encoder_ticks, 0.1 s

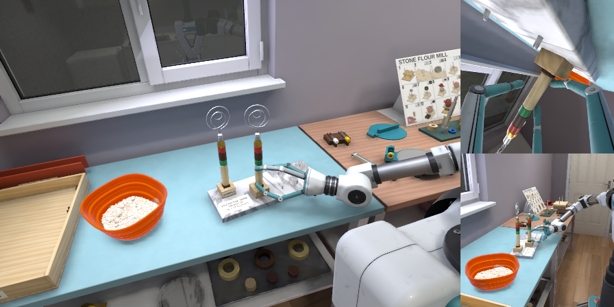R joints 73 59 -101 106 -106 -26 84, 601 -11 103, 62 78 0, -78 62 0, 60, tips 0 -37 199, 32 18 199, -32 18 199. Torso joints 257. Base. Camera -55 246 637, 82 -20 -53, -29 -95 -8
2875,2714,900,3256,837,1752,3004,60,0,-37,199,32,18,199,-32,18,199,257,0,0,2048

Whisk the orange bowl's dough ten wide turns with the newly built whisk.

2876,2710,902,3251,838,1755,3005,61,0,-37,200,32,18,199,-32,18,199,257,0,0,2048
